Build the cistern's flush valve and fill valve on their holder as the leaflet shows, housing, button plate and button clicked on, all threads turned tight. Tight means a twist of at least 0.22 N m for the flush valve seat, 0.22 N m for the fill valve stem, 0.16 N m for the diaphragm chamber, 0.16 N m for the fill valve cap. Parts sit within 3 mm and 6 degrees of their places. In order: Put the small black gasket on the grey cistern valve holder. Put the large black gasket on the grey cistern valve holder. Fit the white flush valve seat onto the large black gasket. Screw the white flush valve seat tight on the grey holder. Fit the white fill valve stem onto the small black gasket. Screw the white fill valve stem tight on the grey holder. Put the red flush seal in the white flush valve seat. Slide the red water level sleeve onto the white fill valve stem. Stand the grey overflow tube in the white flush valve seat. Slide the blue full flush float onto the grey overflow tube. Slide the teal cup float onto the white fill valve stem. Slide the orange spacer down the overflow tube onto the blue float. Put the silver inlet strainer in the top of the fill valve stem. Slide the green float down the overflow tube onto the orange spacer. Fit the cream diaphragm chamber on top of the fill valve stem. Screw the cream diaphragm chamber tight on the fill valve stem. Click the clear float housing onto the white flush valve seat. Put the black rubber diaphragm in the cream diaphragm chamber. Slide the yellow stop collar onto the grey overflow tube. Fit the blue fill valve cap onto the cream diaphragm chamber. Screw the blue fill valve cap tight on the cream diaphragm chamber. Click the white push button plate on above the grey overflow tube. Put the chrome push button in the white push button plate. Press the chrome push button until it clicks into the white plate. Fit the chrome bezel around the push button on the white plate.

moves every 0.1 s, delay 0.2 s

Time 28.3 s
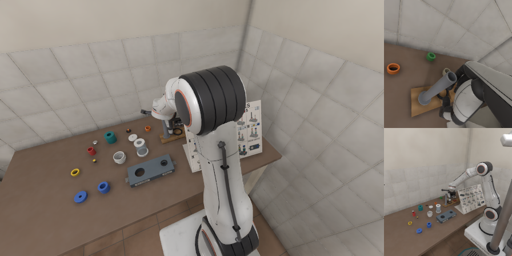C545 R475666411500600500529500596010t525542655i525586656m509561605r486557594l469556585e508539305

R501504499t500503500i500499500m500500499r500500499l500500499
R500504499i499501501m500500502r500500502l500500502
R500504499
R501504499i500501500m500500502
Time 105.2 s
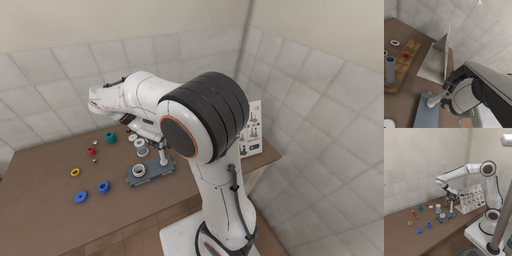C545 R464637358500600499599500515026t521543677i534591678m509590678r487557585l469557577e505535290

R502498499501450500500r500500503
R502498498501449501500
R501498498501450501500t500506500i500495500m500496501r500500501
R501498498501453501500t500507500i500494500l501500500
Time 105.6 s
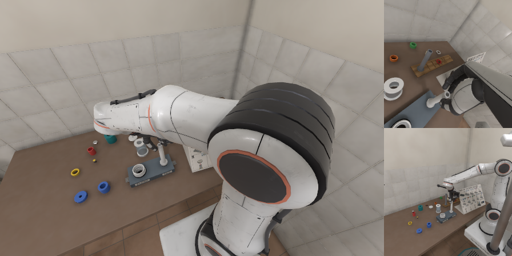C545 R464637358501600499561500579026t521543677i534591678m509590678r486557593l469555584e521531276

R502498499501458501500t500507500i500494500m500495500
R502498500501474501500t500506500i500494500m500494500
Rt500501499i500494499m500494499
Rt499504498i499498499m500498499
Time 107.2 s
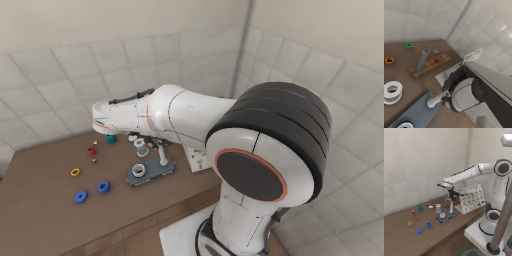C545 R465636358499600501580501560012t520549677i534582678m509584678r486557583l470558575e521531276

R502501501498557499500r500502498l500501499
R502501500499557500500
R502500500499557501500
R502500500499557501500t503511497r499502499
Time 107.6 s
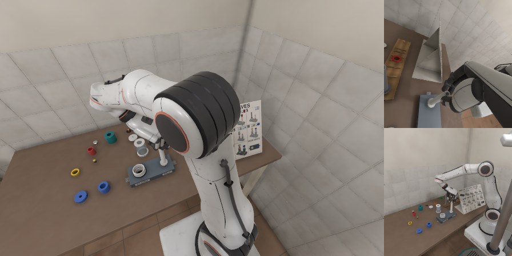C545 R464636358500600501597500477012t521550677i534582678m509584678r486559580l469559573e503536293

R502500500499549501500t501506498i499498499m500497498r500501500
R502500499499533501500t500501500i500499500m500499500r500499500
R502500499499507501500t500499500i500501500m500501500
R501500499499477501500t500499500i500502500m500501500
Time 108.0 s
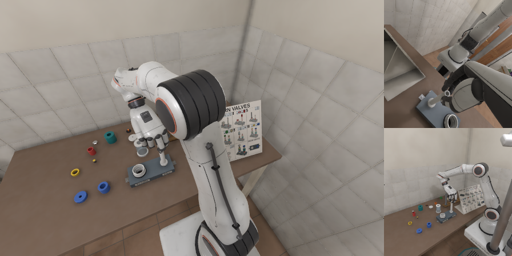C545 R464636358501600501555500417013t521550677i534583678m509585678r486561580l469559572e500541304

R500500499500456501500t500498500i500503500m500502500
R500499498500449500500t500498500i500503500m500503500
R500498498500449499500t500494500i500505500m500506500r500499503l500499502
R500499499500449499500t500496499m500504499r500498508l501497507
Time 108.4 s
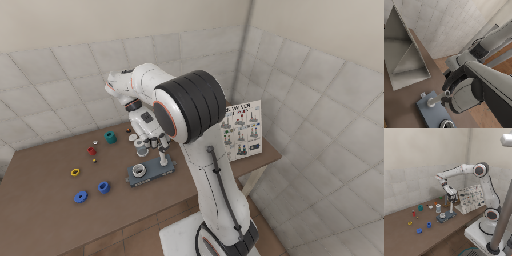C545 R464637358499600500583501444017t521547677i534585678m509587678r486559580l469559572e500540302

R501499499500449500500m500501500l500498505
R501498499501449500500l501497505
R501497499501448500500r500500503l501498504
R501498498501449500500r500500503
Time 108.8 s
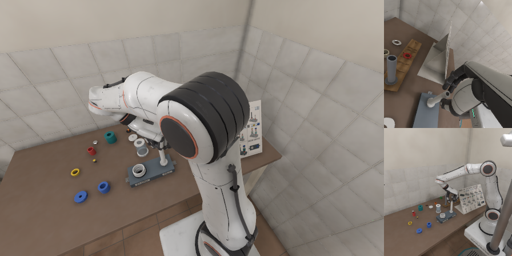C545 R465637358500600499599501517026t521543676i534590678m509591678r486557587l469557578e505535290

R501498498501450500500r500500503l501500503
R501498498501450500500r500500503
R501499499500451501500t501504501i500496501m500494500r500500503l500501502
R502499499500452501500
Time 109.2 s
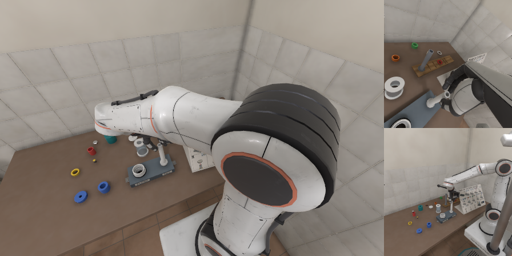C545 R464637358501600499560500580026t521543676i534590678m509590678r486557591l470555583e522531275

R502498499501459501500t500504500i500494500m500494500
R501497499502477502500t500506500i500493500m500494500
R501498500i500493500m500499500
R501499500501499501500t500501499i499498499m500498499
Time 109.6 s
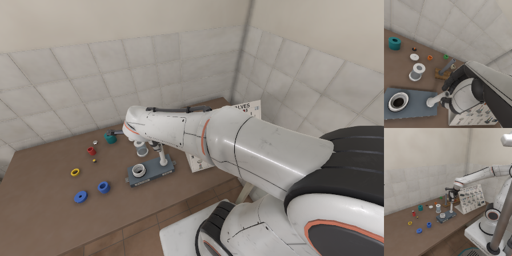C545 R464637358502600499499501600016t521547677i534584678m509584679r486557593l470555584e538533262

Rt500505498i499498498m500496498r499500499l500500499
Rt500508497i499497498m500494497r500500496l501500496
R500499500500505500500r500500496l501501496
R500499500500521500500i499496499r500500496l501501496
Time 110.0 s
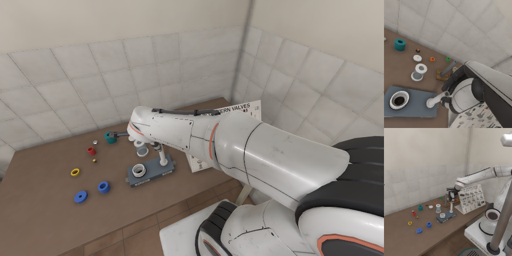C545 R465637358500600500497500600013t522548677i534582678m509583679r486557593l470555584e540533259

R500499500500537500500r500500496l501501496
R500499501500546500500t501508498r500501496
R500500501500551499500t501509497i499495498m499494497r500501496l500501497
R500500501499554499500t502510497m499493497r499501496l500501497
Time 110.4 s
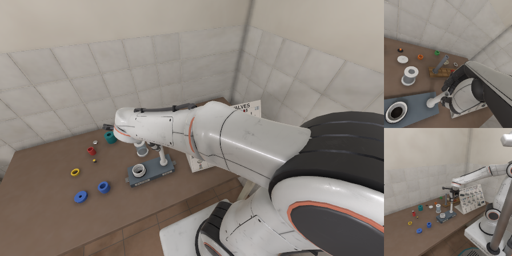C545 R465637358499600500535500594013t521549676i534582678m509583678r486557587l470557578e535532265

R500500501499557499500m499494498r499501496l500501497
R501500501499558499500i499496499l500501497
R501500501499557500500r500502498l500501498
R501500501499557500500
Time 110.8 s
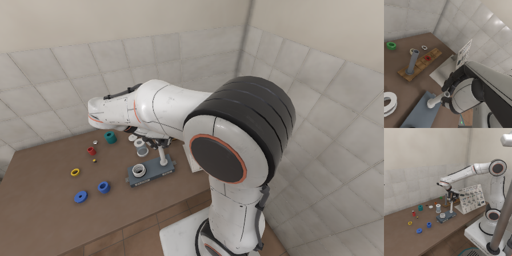C545 R465637358500600501592500538012t521549676i534581678m509583678r486558582l470558574e515532281

R501500500499557500500r500502498
R501500500499558501500
R502500500499557501500
R502500500499548501500t501505499i499498499m500497499
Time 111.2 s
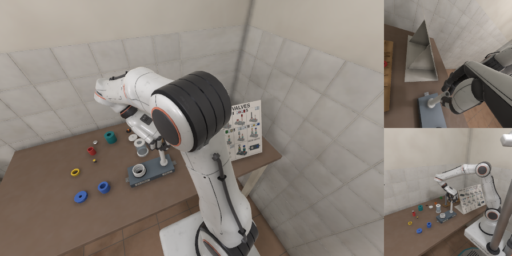C545 R464637358501600501590500455012t521549676i534582678m508583678r486560580l469559573e501538296

R501500500499530502500t499500500i500501500m500501500r500500501
R501500500499504502500t500499500
R501500500499474501500t500498500i500501500m500501500
R500500499500455501500t501498500i500502500m500502500
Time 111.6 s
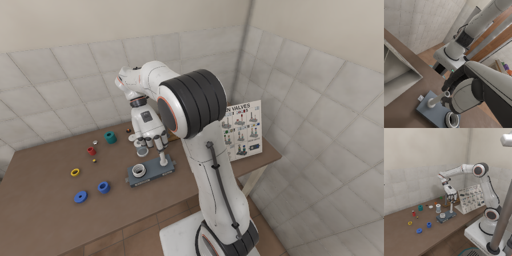C545 R464637358501600500551500414014t520548676i534583678m509584679r486560580l469559572e501541305

R500499499500449500500t500497500i500503500m500503500
R501498499500448499500t500496500i500507500m500507500r500499502l501498504
R500498499500448499500t500497500m500505499r500500505l500498504
R500498499501449500500i500503500m500502499r500498505l501497505
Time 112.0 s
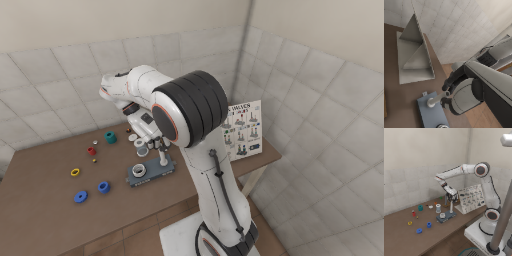C545 R464637358499600499592500462020t521545676i534586678m508587679r486560581l469559573e500539299

R501498499501449500500r500499503l501499507
R502498498501449500500r500497506l501499505
R501498498500448500500r500497505l500500505
R501498498500449500500r500498504
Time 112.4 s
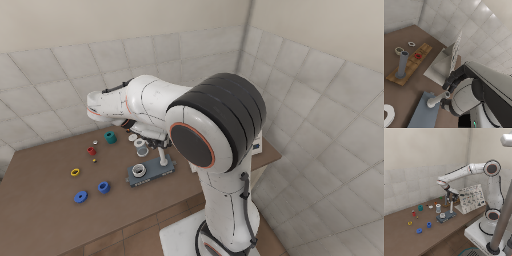C545 R464637358500600499593500536026t521543676i534590678m508590678r486558587l470556581e509534286

R501498499501450500500r500500503
R502499499501450501500t500504500i499494500m500496500r500501503
R502499499501452501500
R502498499501460501500t500504500i500494500m500496500
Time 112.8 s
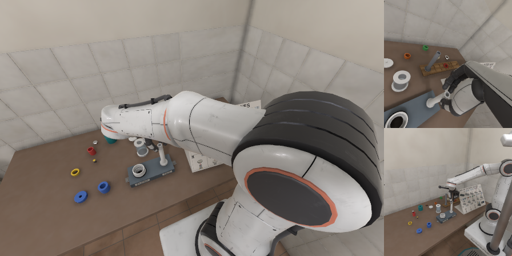C545 R464637358501600499542500591026t521543676i534590678m508590678r486556593l469556584e527531272

R501497499501479502500t500504500i500494500m500495500
R501498500501494502500i500494499
Rt500499500i500499499m500495500
Rt501503499i499497499m500500499r500500499
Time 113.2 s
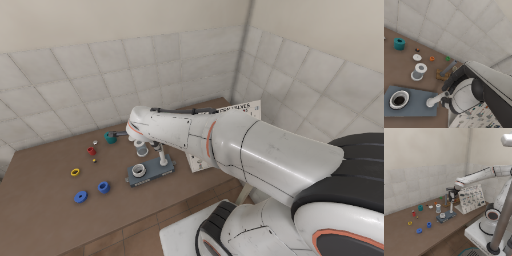C545 R464637358501600499497501600015t521547677i534583679m508584678r486557594l469556584e539533260

Rt501510497i499494498m500497498r499501497l501500498
R501500500500503500500t502520494i498489497m500493496r500500496l501501496
R501499500500508500500t502524492i497487496m500490496r500500496
R500499500500513500500t502524491i497487495m500490495r500500496l501501496
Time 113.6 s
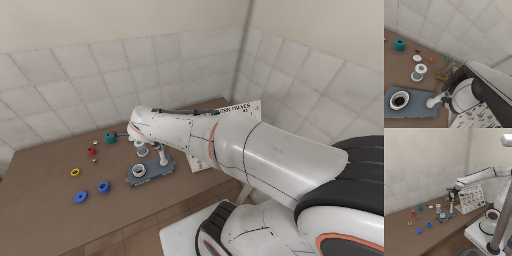C545 R465637358500600500498500600013t521548676i534581678m509583677r486557592l470556583e539533259

R500499500500517500500t503527491i497486495m499488495r500500496l501501497
R501499500500519500500t504530489i497484494m499486494r500501496l500501497
R501499500500519500500t505532487i496483493m499485493r500501496l500501497
R501500501500519499500r500501496l500501497
